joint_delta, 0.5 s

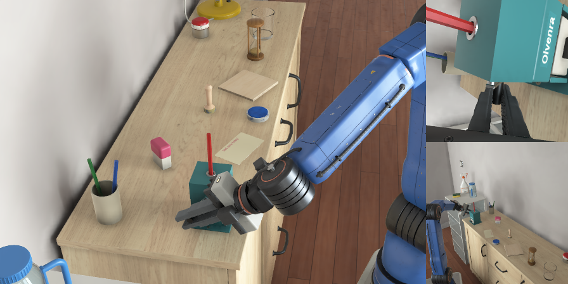R joints -70 1 114 -64 53 1, 672 452 46, 81 13 -57, -55 -19 -82, 14. Camera 70 1249 954, 45 -68 -58, -85 -52 -4

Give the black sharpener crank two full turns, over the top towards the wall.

R433455533518563524496
